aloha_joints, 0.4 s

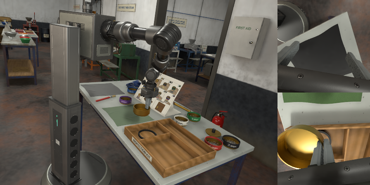R joints 62 105 -114 136 -45 -28 28, 135 -501 167, 0 0 -100, 98 -18 0, 3. L joints 94 64 -123 135 -67 -19 97, 321 379 203, 0 0 -100, 87 50 -1, 110. Torso joints 897. Base. Camera -820 -1095 654, 77 54 -34, 61 -79 12
[1.648, 1.109, -2.150, 2.362, -1.168, -0.324, 1.696, 1.00, 1.087, 1.826, -1.987, 2.371, -0.788, -0.487, 0.493, 0.03, 0.897, 0.000, 0.000, 0.000]

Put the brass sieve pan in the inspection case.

[1.644, 1.095, -2.148, 2.343, -1.165, -0.313, 1.693, 1.00, 1.088, 1.805, -1.970, 2.360, -0.814, -0.475, 0.519, 0.00, 0.897, 0.033, -0.001, -0.062]
